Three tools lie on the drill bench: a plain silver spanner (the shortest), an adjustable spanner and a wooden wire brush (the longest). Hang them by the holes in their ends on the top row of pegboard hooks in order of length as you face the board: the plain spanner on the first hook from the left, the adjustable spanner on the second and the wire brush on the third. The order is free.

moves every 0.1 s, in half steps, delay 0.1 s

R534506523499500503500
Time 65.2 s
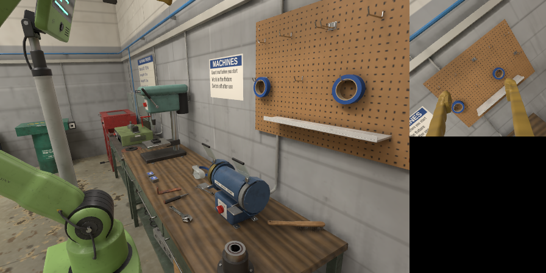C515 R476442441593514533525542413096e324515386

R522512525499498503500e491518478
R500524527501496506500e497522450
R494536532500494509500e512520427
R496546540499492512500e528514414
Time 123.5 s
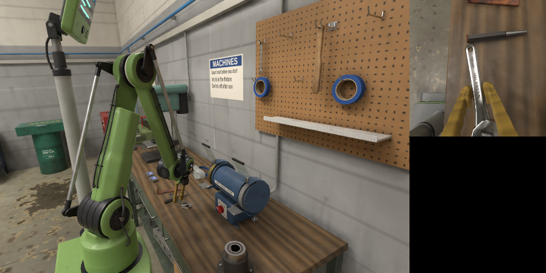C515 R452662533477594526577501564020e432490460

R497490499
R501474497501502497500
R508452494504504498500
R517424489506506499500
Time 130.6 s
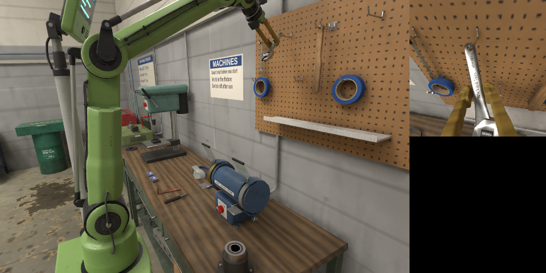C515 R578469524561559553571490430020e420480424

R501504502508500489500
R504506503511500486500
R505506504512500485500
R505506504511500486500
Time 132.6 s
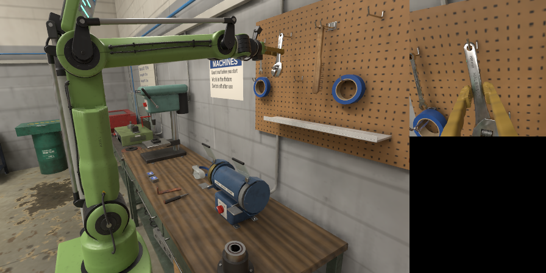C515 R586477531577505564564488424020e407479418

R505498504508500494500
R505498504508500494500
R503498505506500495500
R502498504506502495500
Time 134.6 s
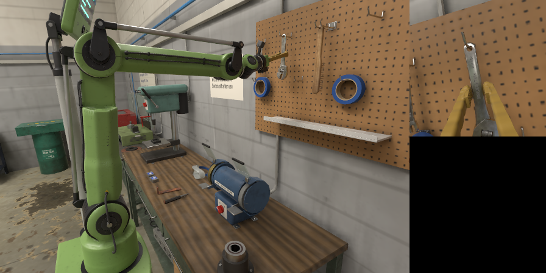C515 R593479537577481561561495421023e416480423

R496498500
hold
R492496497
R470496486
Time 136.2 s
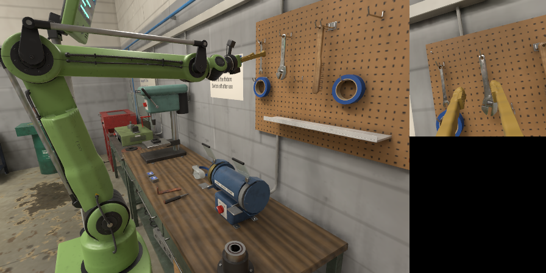C515 R559479519577481561561495421046e384482403

hold
hold
R496496502
hold
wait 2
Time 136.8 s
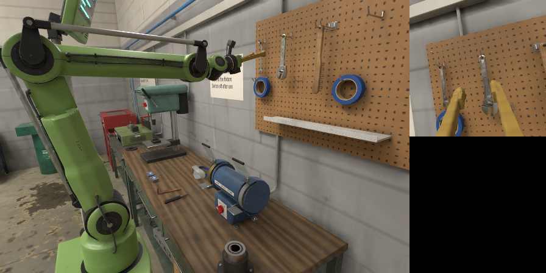C515 R560479520577481561561495421046e384482403

hold
hold
hold
hold
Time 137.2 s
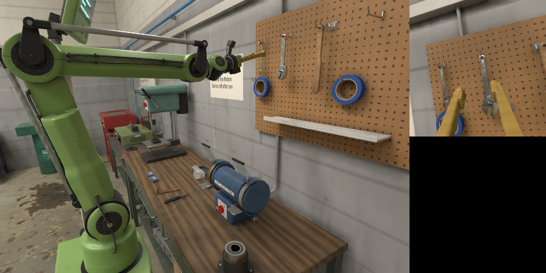C515 R560479520577481561561495421046e384482403

hold
hold
hold
hold
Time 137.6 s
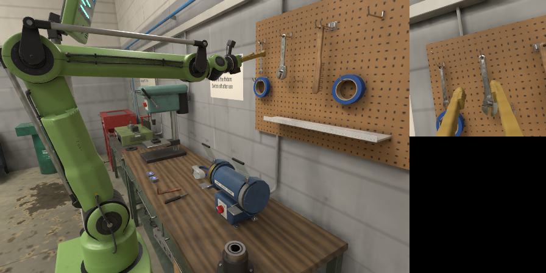C515 R560479520577481561561495421046e384482403

done
